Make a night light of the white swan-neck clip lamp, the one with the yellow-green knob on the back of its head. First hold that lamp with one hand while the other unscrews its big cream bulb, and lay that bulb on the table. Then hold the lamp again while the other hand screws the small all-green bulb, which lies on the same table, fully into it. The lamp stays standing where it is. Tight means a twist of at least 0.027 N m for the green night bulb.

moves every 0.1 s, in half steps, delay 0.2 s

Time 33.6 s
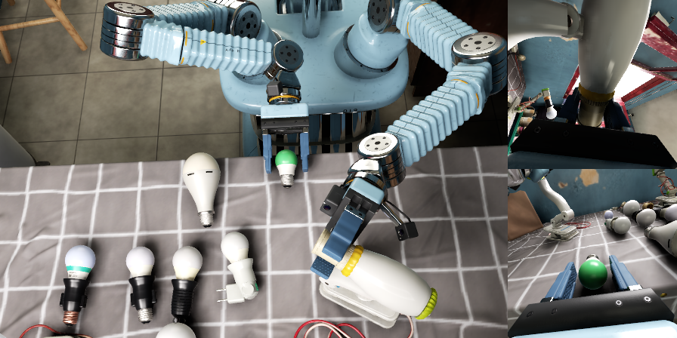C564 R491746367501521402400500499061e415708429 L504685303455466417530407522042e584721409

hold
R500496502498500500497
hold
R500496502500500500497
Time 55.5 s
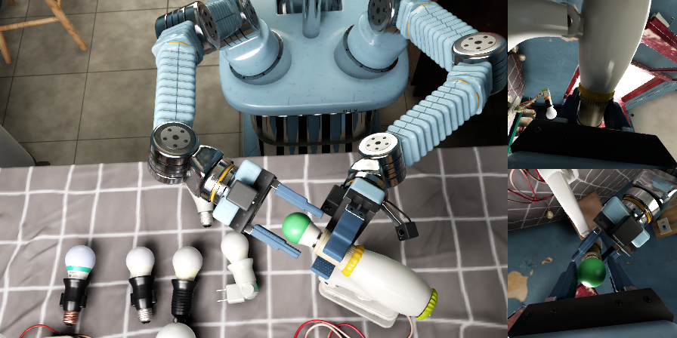C564 R500685314585515449553480582054e447701421 L505685303456466417530407522042e584721410

R501498504401484561500
R500498502401484561500
R501496504400482559500
R500496502400482559500
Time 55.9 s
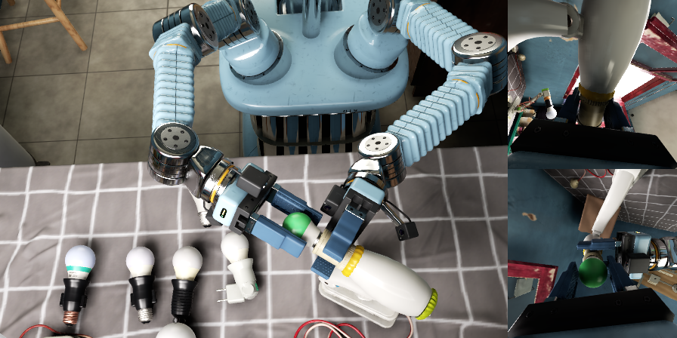C564 R500686314585515449536555575054e446702420 L505685303456466417530407522042e584721410

R498498502401482561500
R501496504401484561500
R501496504412486553500e500502498
R500498502438490539500
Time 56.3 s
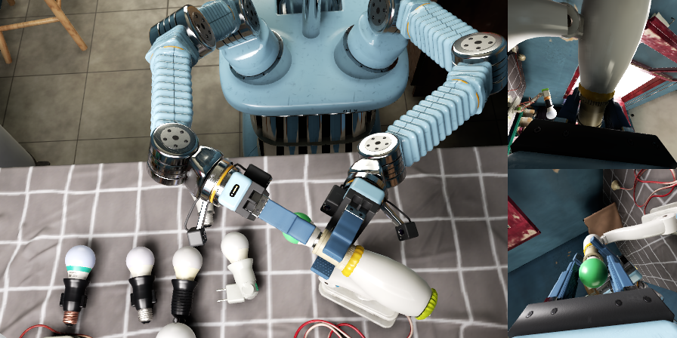C564 R500686314585515449496597522054e445703419 L505685303456466417530407522042e584721410

R502500502460492525500e486514488
R503500504471494519500e466526481
R500498502470494517500e458536479
R499494504470494517500
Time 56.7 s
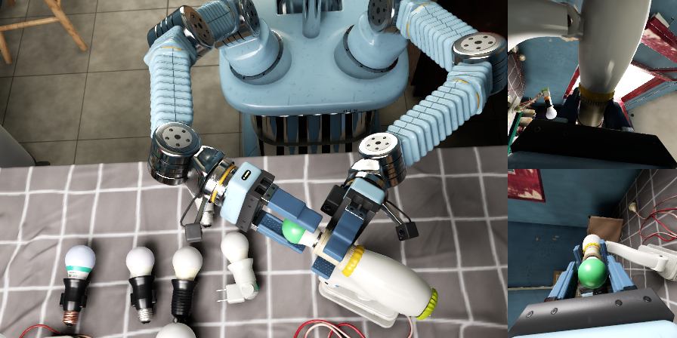C564 R500686314585515449472594481054e444704419 L505685303456466417530407522042e584721410

R499494504470494517500
R499492504478496512500
hold
R500496502496500501500
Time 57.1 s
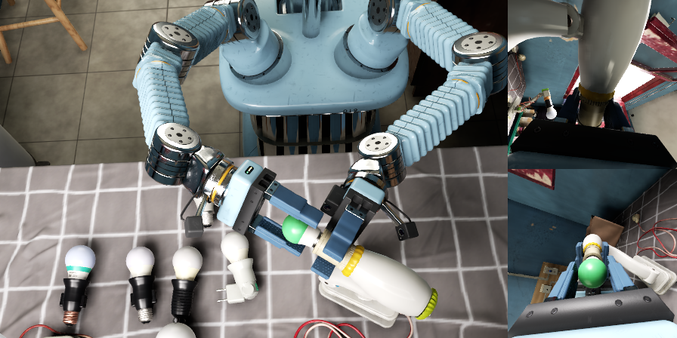C564 R500686314585515449462585462054e436710416 L505685303456466417530407522042e584721409

R501496504500500500497
R500498502500500500500
hold
R502498502500500500497
